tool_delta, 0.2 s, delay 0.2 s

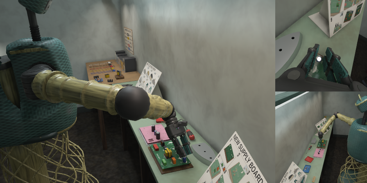R 184 695 1013, 32 77 -56, -87 0 -49, 24. Camera 778, -2 34 94, 100 7 0

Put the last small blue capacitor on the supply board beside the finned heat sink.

R475491442516500479503
